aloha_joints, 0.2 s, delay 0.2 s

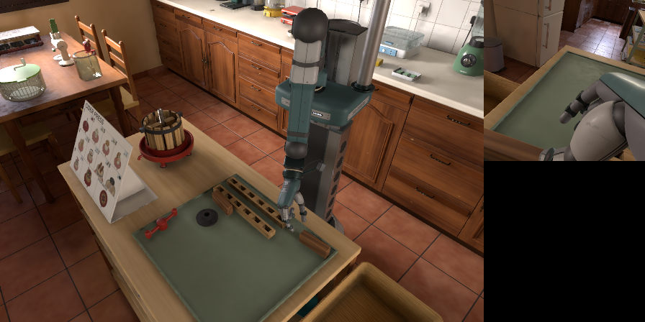R joints -26 48 127 -41 45, 501 255 912, 7 51 -86, 99 -14 0, 25, tips 15 19 125, 15 74 126, 7 43 74. Torso joints 748. Base. Camera 1126 567 1715, -59 -50 -63, -64 77 -2
[-0.456, 0.833, 2.211, -0.716, 0.781, 0.26, 0.015, 0.019, 0.125, 0.015, 0.074, 0.126, 0.007, 0.043, 0.074, 0.748, 0.000, 0.000, 0.000]

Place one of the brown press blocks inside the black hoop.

[-0.521, 0.878, 2.169, -0.716, 0.778, 0.26, 0.015, 0.019, 0.125, 0.015, 0.074, 0.126, 0.007, 0.043, 0.074, 0.748, 0.000, 0.000, 0.000]
